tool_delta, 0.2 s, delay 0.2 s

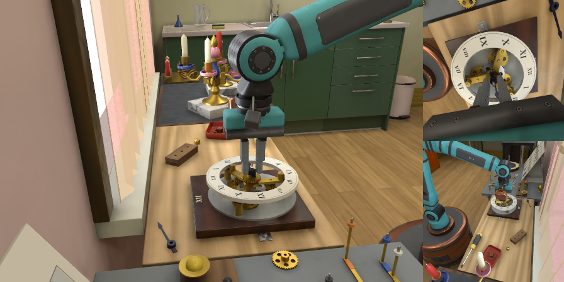R 74 331 636, 0 100 0, -99 0 -11, 18. Camera 417, -1 39 92, 100 3 0

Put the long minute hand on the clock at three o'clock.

R500500493500500500509
